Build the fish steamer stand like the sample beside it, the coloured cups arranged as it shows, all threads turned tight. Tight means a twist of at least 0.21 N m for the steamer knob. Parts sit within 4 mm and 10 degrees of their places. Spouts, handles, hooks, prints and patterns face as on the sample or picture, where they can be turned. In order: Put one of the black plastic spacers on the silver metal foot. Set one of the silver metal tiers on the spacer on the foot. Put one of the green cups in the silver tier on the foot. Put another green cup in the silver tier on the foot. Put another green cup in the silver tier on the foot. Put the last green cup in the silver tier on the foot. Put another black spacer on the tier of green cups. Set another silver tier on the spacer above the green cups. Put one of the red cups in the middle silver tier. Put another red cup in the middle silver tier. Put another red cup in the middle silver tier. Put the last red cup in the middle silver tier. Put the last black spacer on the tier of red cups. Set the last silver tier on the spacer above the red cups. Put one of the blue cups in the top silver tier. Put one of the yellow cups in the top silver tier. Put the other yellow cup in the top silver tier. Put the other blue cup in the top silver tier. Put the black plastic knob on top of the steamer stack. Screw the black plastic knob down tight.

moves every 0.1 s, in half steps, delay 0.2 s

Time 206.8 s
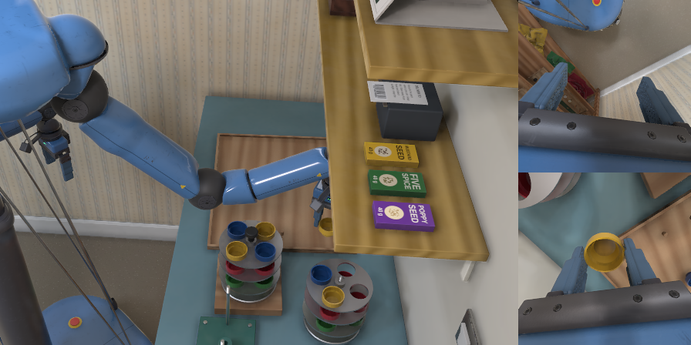C541 R559770509500600500410500543050e483732502 L364799590500600500431500572094e302739539

R517502403
R505508424
R497510450
R496506475
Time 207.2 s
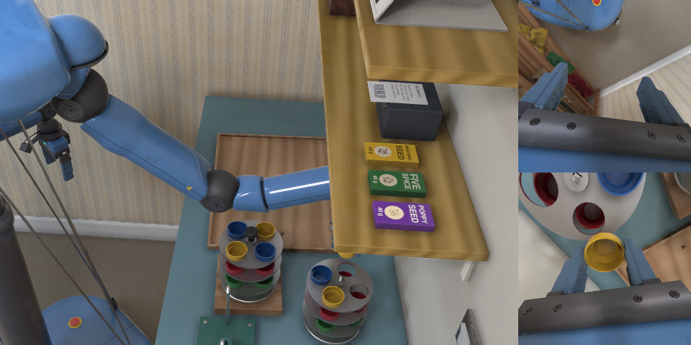C541 R567768488500600500410500543050e489726492 L364799590500600500431500572094e302739539

R497502494499500502500
hold
hold
hold
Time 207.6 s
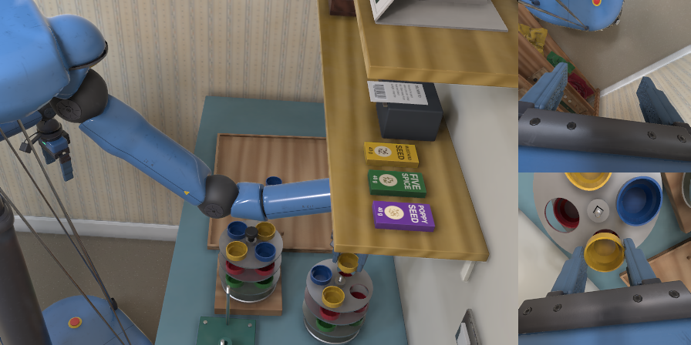C541 R567769480500600500410500543050e489726489 L364799590500600500431500572094e302739539

hold
R499510497
R499520497
R500524500
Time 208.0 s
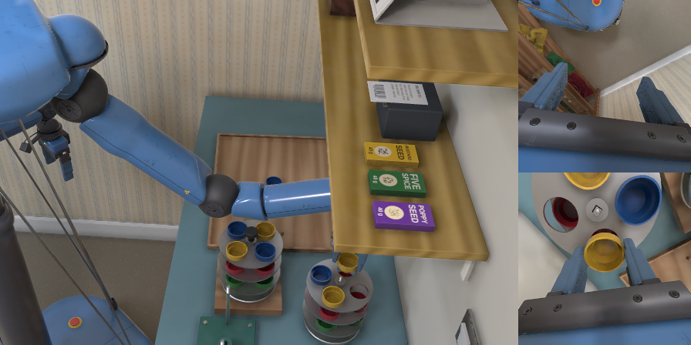C541 R567769481500600500410500543050e489725489 L364799590500600500431500572094e302739539

R500522500500500500510
R500512500500500500509
R500502500
hold
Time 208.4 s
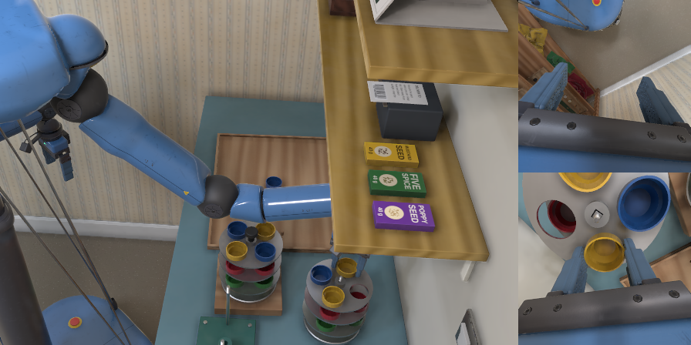C541 R567774480500600500410500543050e488726489 L364799590500600500431500572094e302739539

hold
hold
R500496500
R499476502
R498456508500498500500
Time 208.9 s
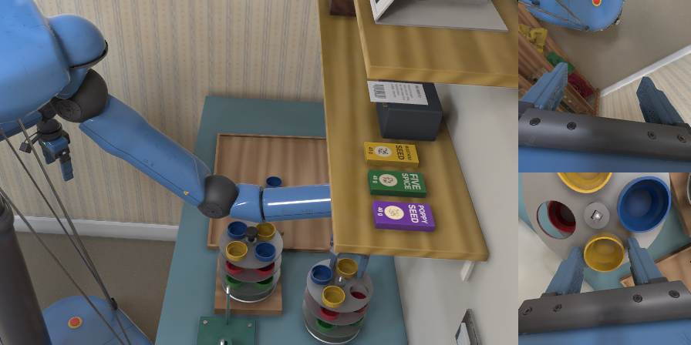C541 R567774480500600500410500543059e488726489 L364799590500600500431500572094e302739539

R487456539499486497500
R475472571498474496500
R466498589497466498500
R465520595497464498500
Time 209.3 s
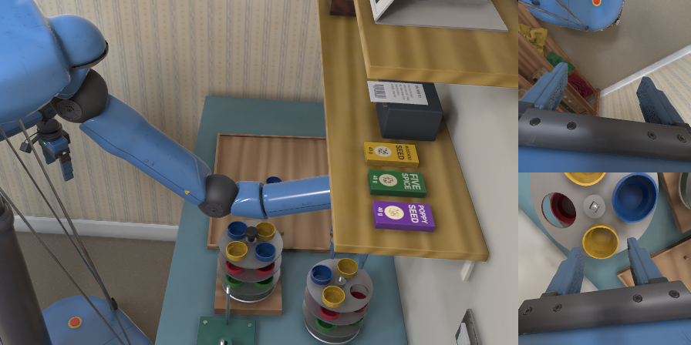C541 R566767484501600500408501539059e488727491 L364799590500600500431500572094e302739539

R465530595495464497500
R465532595496464495500
R468532595498464496500
R466532594497464498500
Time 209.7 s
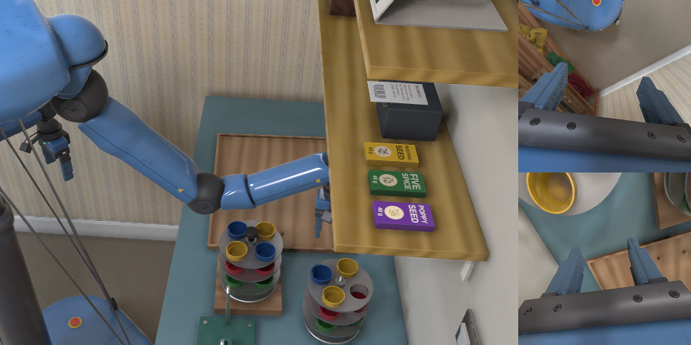C541 R558770505504600497401504513059e480735501 L364799590500600500431500572094e302739539

R465530595495464497500
R467530596495464497500
R465532595494464499500
R466532594494464499500
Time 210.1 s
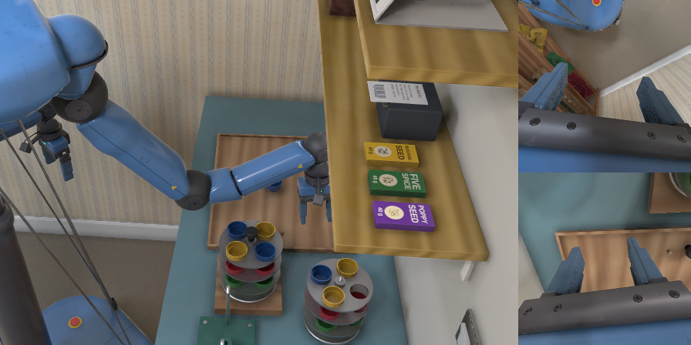C541 R550777526508600495401507485059e472740510 L364799590500600500431500572094e302739539

R466532594494464499500
R468530595494464499500
R467530596494464499500
R467530596494466499500
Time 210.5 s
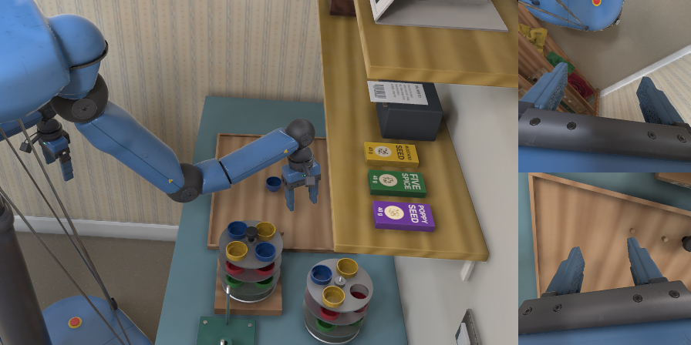C541 R543784547511599492410506458059e466742518 L364799590500600500431500572094e302739539

R465530595494466499500
R466530594494464499500
R467528592494464499500
R470526587494468499500
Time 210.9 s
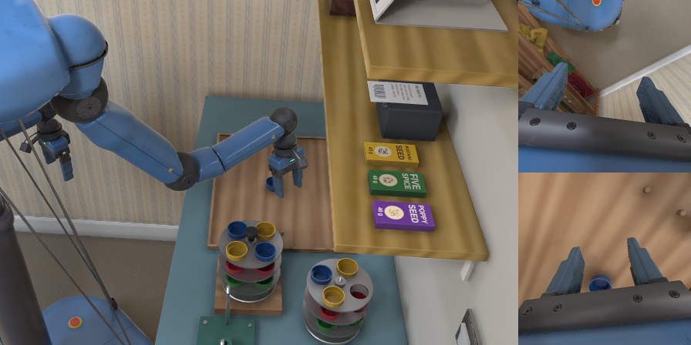C541 R535791568514599490424504435059e463741528 L364799590500600500431500572094e302739539

R476520569496476500500
R483514545497482501500
R491508523
R499502506500498500500
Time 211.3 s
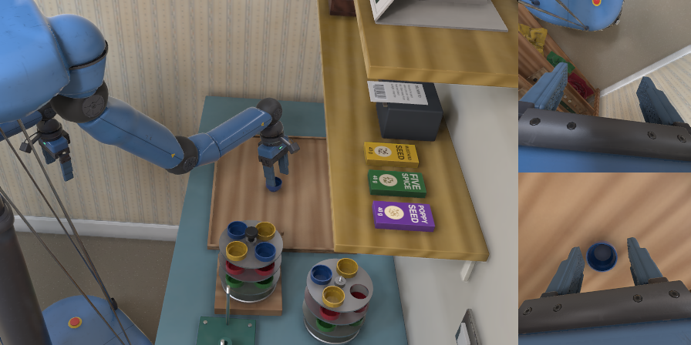C541 R529797587517598489442501418059e462736538 L364799590500600500431500572094e302739539

hold
hold
R498516499
R498530499
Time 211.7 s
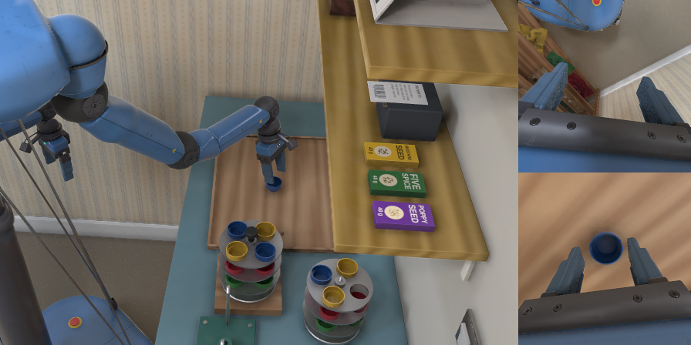C541 R528798590517598489446500416059e462735540 L364799590500600500431500572094e302739539

R500534500
R500528500
R501516498
R500504500
